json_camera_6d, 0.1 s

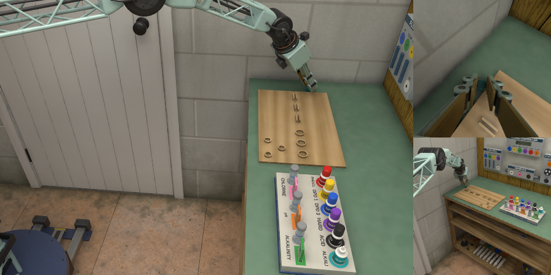R 405 -212 1473, 52 48 71, 41 58 -70, 22. Camera 821, 0 -77 -64
{"arm": {"position": [0.405, -0.212, 1.473], "rotation": [0.746, -0.656, -0.110, 0.411, 0.584, -0.700], "gripper": 0.022}}

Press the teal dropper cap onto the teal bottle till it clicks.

{"arm": {"position": [0.405, -0.217, 1.469], "rotation": [0.746, -0.657, -0.111, 0.410, 0.584, -0.700], "gripper": 0.000}}
